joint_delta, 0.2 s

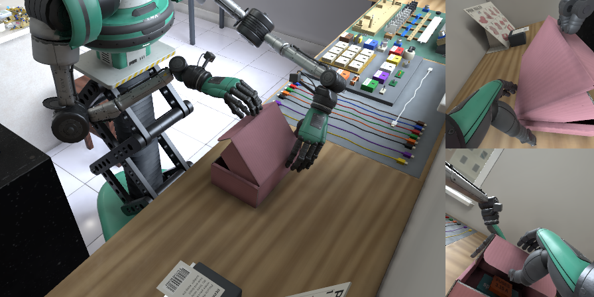R joints 4 15 -53 126 -53 -61 61, 427 28 938, 66 13 -74, 74 0 67, 54, tips 15 13 124, 21 82 125, 4 82 125, -12 83 121, -27 84 109. L joints 56 19 -45 54 82 -76 -44, 551 81 822, -31 -10 -95, -40 91 3, 96, tips 15 12 123, 21 -106 124, 4 -107 125, -13 -107 122, -28 -104 102. Torso joints 278. Base. Camera 846 -684 1535, -43 61 -67, 81 59 2

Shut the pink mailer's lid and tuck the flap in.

R500485508473524488488502t500498500i500501500m500500500r500500500l500500500 L502497500493500500497500t500499500i500500500m500500500r500500500l500500500 B500500500
